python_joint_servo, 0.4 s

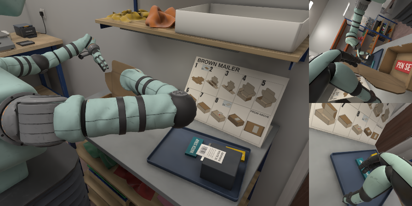R joints 78 59 -72 116 102 -133 172, 494 -224 919, 0 1 -100, 62 -79 -1, 62, tips 13 2 105, 17 77 105, 3 76 105. L joints 66 43 -23 52 163 -124 -57, 575 200 999, 9 -55 -83, 43 77 -47, 81, tips 13 9 104, 18 -87 105, 4 -87 105. Torso joints 226. Base. Camera -60 -647 1415, 66 53 -52, 62 -78 -1
right.servo_j([1.362, 1.033, -1.254, 2.032, 1.779, -2.319, 3.006])
right.gripper.move(0.062)
right.move_thumb(0.013, 0.002, 0.105)
right.move_index(0.017, 0.077, 0.105)
right.move_middle(0.003, 0.076, 0.105)
left.servo_j([1.148, 0.750, -0.397, 0.902, 2.851, -2.157, -0.988])
left.gripper.move(0.081)
left.move_thumb(0.013, 0.009, 0.104)
left.move_index(0.018, -0.087, 0.105)
left.move_middle(0.004, -0.087, 0.105)
torso.move(0.226)
base.move(0.000, 0.000, 0.000)

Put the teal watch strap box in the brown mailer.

right.servo_j([1.432, 1.145, -1.361, 1.875, 1.823, -2.211, 3.023])
right.move_thumb(0.013, 0.003, 0.105)
right.move_index(0.017, 0.078, 0.105)
left.servo_j([1.150, 0.751, -0.397, 0.904, 2.852, -2.157, -0.986])
left.move_index(0.018, -0.088, 0.105)
left.move_middle(0.004, -0.088, 0.105)
